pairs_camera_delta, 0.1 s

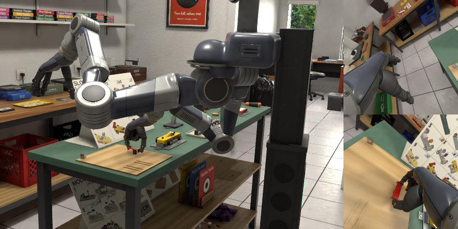R -142 127 1569, -7 97 23, -83 -18 52, 29, tips 15 16 124, 16 77 125, 6 43 73, -10 40 65, -21 40 59. L -362 -64 1275, -3 98 21, 94 11 -33, 96, tips 15 12 123, 21 -106 124, 4 -106 125, -13 -107 122, -28 -104 102. Base. Camera 499, 4 -98 -21

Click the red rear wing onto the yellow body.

R: position x=+0 y=+0 z=+0 grip=-16 thumb thumb_x=+2 thumb_y=+33 thumb_z=-9 index index_x=+3 index_y=-32 index_z=-9 middle middle_x=+0 middle_y=+0 middle_z=-3 ring ring_x=+0 ring_y=+0 ring_z=-3 little little_x=+1 little_y=+0 little_z=-3 | L: position x=+0 y=+0 z=+0 rotation rx=+0.0 ry=+0.0 rz=+0.1 | base forward=+0 left=+0 turn_left=+0.0
